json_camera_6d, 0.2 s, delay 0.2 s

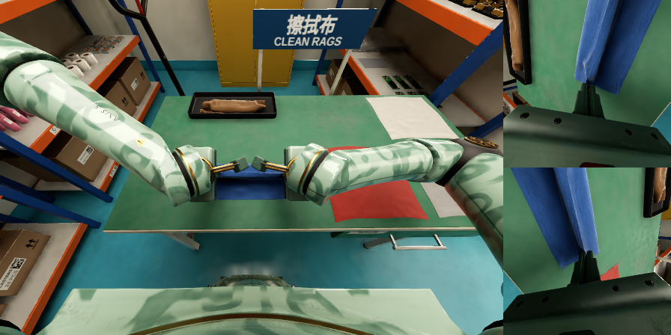R 97 16 456, 0 3 100, 0 -100 3, 2. L -102 18 456, 1 3 100, 1 100 -3, 2. Base. Head 0 56. Camera 1265, 0 -56 -83
{"right": {"position": [0.097, 0.016, 0.456], "rotation": [-1.000, -0.002, -0.002, 0.002, -1.000, 0.027], "gripper": 0.002}, "left": {"position": [-0.102, 0.018, 0.456], "rotation": [1.000, -0.009, -0.008, 0.009, 0.999, -0.031], "gripper": 0.002}, "base": [0.000, 0.000, 0.000], "head": [0.000, 0.979]}

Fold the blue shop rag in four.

{"right": {"position": [0.097, 0.056, 0.467], "rotation": [-1.000, -0.002, -0.004, 0.002, -0.996, -0.088], "gripper": 0.000}, "left": {"position": [-0.103, 0.058, 0.467], "rotation": [1.000, -0.010, -0.001, 0.010, 0.997, 0.073], "gripper": 0.000}, "base": [0.000, 0.000, 0.000], "head": [0.001, 0.979]}
